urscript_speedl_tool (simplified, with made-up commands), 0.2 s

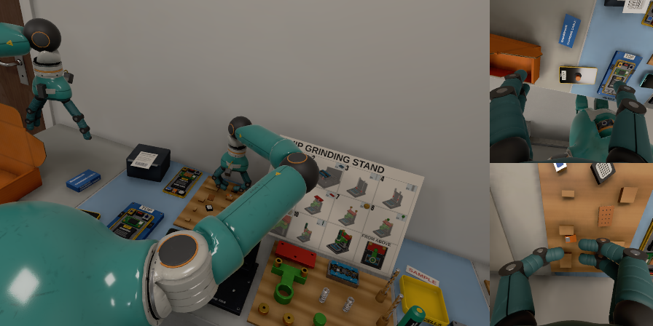R 52 653 844, 0 100 0, -98 0 22, 19, tips 0 -19 130, 12 17 131, -12 17 130. L -424 445 742, 0 100 0, 99 0 -14, 126, tips 0 75 145, 12 -74 147, -12 -74 147. Base. Camera 687, 8 54 84, 99 -16 0

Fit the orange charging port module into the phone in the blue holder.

right: speedl(in_tool([0.007, -0.004, 0.050, 0.02, -0.01, -0.03]), a=5)
right: rq_move(217)
right: set_thumb([0.000, 0.000, 0.000])
right: set_index([0.000, 0.000, 0.000])
right: set_middle([0.000, 0.000, 0.000])
left: speedl(in_tool([0.000, 0.000, 0.000, 0.00, 0.00, 0.00]), a=5)
left: rq_move(0)
left: set_thumb([0.000, 0.000, 0.000])
left: set_index([0.000, 0.000, 0.000])
left: set_middle([0.000, 0.000, 0.000])
set_base([0.000, 0.000, 0.00])
